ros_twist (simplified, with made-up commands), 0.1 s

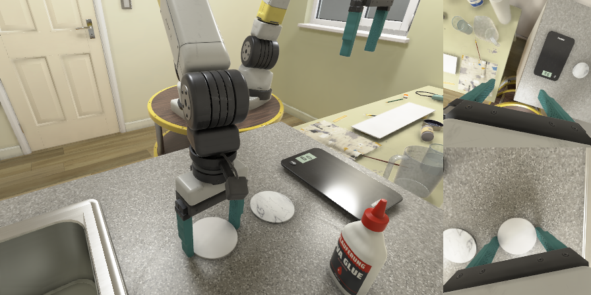R 593 -435 13, 0 0 -100, 0 -100 0, 93. L 512 79 278, 0 0 -100, 0 -100 0, 110. Camera 853 -621 396, -67 52 -52, 60 80 2

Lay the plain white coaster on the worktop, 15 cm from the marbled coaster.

right_twist: {linear: {x: 0.000, y: 0.000, z: 0.000}, angular: {x: 0.01, y: 0.02, z: 0.00}}
right_gripper: {position: 0.110}
left_twist: {linear: {x: 0.000, y: 0.000, z: 0.000}, angular: {x: 0.00, y: 0.00, z: 0.00}}
left_gripper: {position: 0.110}
